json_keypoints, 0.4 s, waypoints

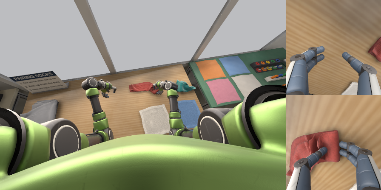R 499 -176 822, 13 11 -99, -75 -63 -17, 30, tips 0 -24 145, 12 23 147, -12 23 146. L 462 243 901, 0 1 -100, 45 -89 -1, 45, tips 0 32 145, 12 -31 146, -12 -31 146. Base. Head -5 66. Camera 92 -5 1653, 41 -4 -91, -9 -100 0
{"right": {"points": [483.1, -189.1, 940.4, 517.6, -159.6, 826.5, 479.8, -191.4, 817.9], "thumb": [0.0, -24.1, 145.4], "index": [11.5, 23.1, 146.9], "middle": [-11.5, 23.0, 146.4]}, "left": {"points": [461.8, 241.8, 1020.9, 476.6, 213.6, 900.7, 446.9, 271.7, 901.2], "thumb": [0.0, 31.7, 145.1], "index": [11.5, -30.8, 146.5], "middle": [-11.5, -30.6, 146.5]}, "base": [0.0, 0.0, 0.000], "head": [-0.087, 1.150]}

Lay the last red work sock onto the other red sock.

{"right": {"points": [513.5, -162.0, 946.0, 516.4, -159.4, 824.8, 489.8, -182.0, 828.7], "thumb": [0.0, -16.1, 145.5], "index": [11.5, 13.4, 147.0], "middle": [-11.5, 15.5, 146.4]}, "left": {"points": [461.8, 241.8, 1020.9, 476.7, 213.4, 900.7, 446.8, 272.0, 901.2], "thumb": [0.0, 31.4, 145.0], "index": [11.5, -30.6, 146.4], "middle": [-11.5, -30.7, 146.4]}, "base": [0.0, -0.1, 0.000], "head": [-0.086, 1.150]}
